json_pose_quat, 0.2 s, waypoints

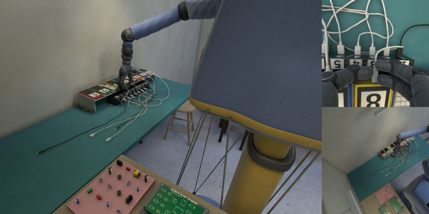R 780 -244 95, 0 15 -99, 4 99 15, 4, tips 0 -15 158, 15 8 161, -15 14 159. Base. Camera -7 686 629, 40 -77 -49, -87 -49 5
{"arm": {"position": [0.780, -0.244, 0.095], "rotation": [0.001, -0.019, -0.997, -0.074], "gripper": 0.004, "thumb": [0.000, -0.015, 0.158], "index": [0.015, 0.008, 0.161], "middle": [-0.015, 0.014, 0.159]}, "base": [0.000, 0.000, 0.000]}

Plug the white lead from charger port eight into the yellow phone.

{"arm": {"position": [0.779, -0.243, 0.096], "rotation": [0.003, -0.019, -0.997, -0.075], "gripper": 0.015, "thumb": [0.000, -0.020, 0.159], "index": [0.015, 0.019, 0.160], "middle": [-0.015, 0.018, 0.160]}}
